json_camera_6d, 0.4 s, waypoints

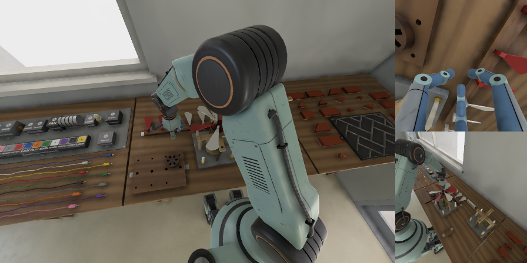R -123 4 708, 0 50 86, -5 -86 50, 30, tips 0 -23 147, 20 12 146, -19 11 147. Base. Camera 671, 0 -51 -86
{"arm": {"position": [-0.123, 0.004, 0.708], "rotation": [-0.999, 0.044, -0.029, -0.052, -0.862, 0.503], "gripper": 0.030, "thumb": [0.000, -0.023, 0.147], "index": [0.020, 0.012, 0.146], "middle": [-0.019, 0.011, 0.147]}, "base": [0.000, 0.000, 0.000]}

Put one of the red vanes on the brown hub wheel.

{"arm": {"position": [-0.123, -0.031, 0.706], "rotation": [-0.994, 0.092, -0.059, -0.109, -0.855, 0.508], "gripper": 0.030, "thumb": [0.000, -0.023, 0.146], "index": [0.020, 0.011, 0.147], "middle": [-0.020, 0.012, 0.147]}, "base": [0.000, 0.000, 0.000]}
